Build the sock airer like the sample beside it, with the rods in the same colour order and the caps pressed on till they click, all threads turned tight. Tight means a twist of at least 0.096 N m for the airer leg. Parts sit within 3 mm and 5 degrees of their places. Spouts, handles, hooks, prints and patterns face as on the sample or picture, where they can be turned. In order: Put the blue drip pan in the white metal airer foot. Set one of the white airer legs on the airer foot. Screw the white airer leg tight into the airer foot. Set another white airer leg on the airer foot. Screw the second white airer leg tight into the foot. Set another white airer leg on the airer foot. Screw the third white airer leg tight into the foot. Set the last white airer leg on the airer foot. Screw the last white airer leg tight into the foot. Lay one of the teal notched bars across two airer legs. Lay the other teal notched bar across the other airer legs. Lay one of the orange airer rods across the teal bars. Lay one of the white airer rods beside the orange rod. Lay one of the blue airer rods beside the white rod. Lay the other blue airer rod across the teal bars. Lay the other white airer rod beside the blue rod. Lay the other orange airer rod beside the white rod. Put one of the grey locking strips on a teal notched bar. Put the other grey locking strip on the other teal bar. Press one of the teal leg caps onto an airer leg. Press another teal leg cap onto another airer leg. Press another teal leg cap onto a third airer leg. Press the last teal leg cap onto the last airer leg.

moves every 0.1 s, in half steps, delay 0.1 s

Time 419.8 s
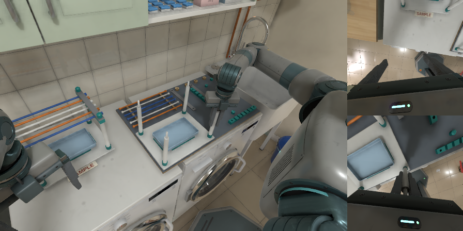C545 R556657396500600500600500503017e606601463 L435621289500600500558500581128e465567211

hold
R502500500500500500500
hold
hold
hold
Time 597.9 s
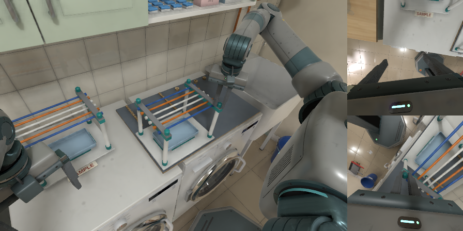C545 R556628397505599511408500540019e600560459 L435621290500600500558500581128e465567211

hold
hold
hold
R504498501
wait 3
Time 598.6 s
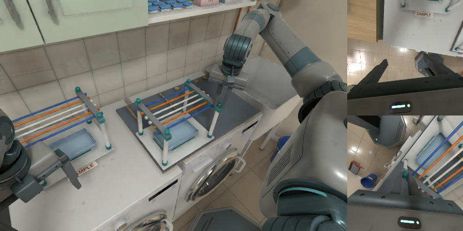C545 R556628397505599511408500540019e600559460 L435621290500600500558500581128e465566211

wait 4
R504498501500500500513
hold
hold
hold
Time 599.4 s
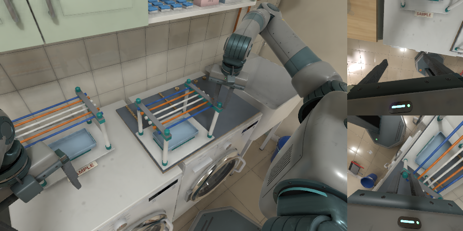C545 R556628397505599511408500540032e601559460 L435621290500600500558500581128e465566211

R502498499
R502486499
R504468501
R507450504
R518440511500500500540
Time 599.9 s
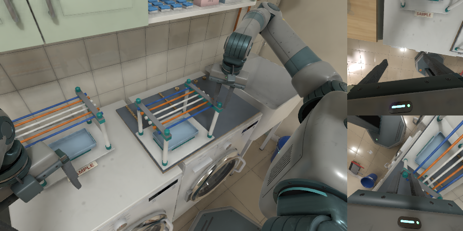C545 R556626397505599511408500540032e601557459 L435621290500600500558500581128e465566211

R539444526500500500540
R561452544498500501540
R580462559500500500540e626506523
R589468565500500500535
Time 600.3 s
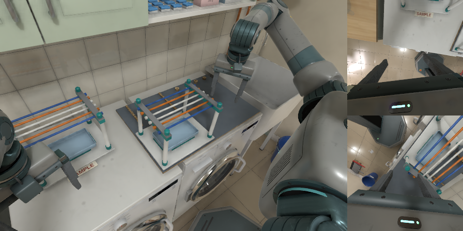C545 R562617401504599511408500540108e614556461 L435621289500600500558500581128e465566211

R577474554
R556478539
R534486521
R516492510
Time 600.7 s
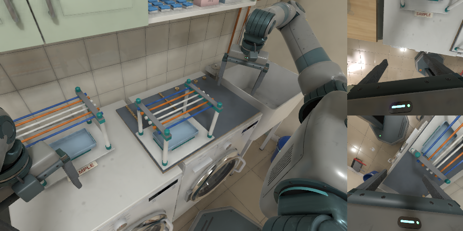C545 R573613410504599511408500540128e630558462 L435621290500600500558500581128e465566211

hold
hold
hold
hold
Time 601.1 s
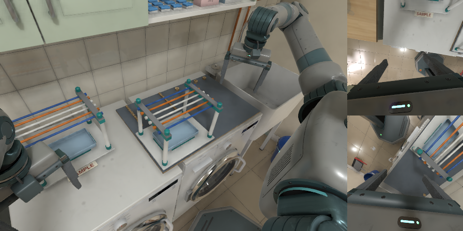C545 R574613410505599511408500540128e631558462 L435621290500600500558500581128e465566211

hold
hold
hold
hold
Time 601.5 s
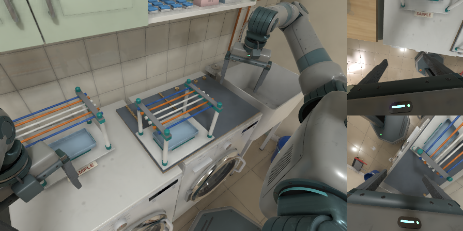C545 R574613410505599511408500540128e630558462 L435621290500600500558500581128e465566211

hold
hold
hold
hold
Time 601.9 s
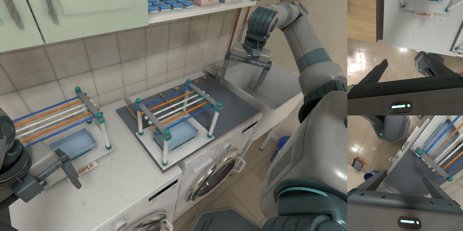C545 R574613410505599511408500540128e630558463 L435621290500600500558500581128e465566211

done
